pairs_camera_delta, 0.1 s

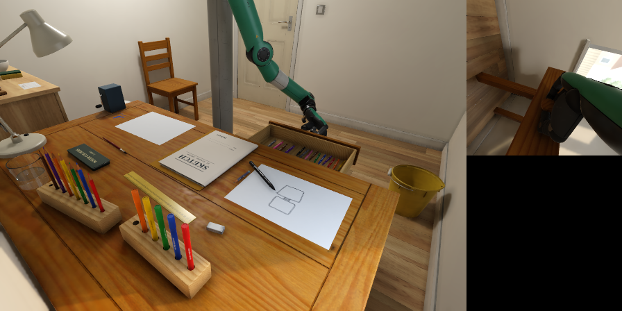R 352 -71 1146, -57 71 -42, 79 33 -52, 4, tips 24 43 132, 26 78 135, 8 56 79. Camera 580, 0 -85 -53

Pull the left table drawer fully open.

position x=+5 y=-3 z=+5 rotation rx=+0.1 ry=+0.0 rz=-0.1 grip=-4 thumb thumb_x=+1 thumb_y=+8 thumb_z=-3 index index_x=+2 index_y=-9 index_z=-4 middle middle_x=+0 middle_y=+0 middle_z=+0
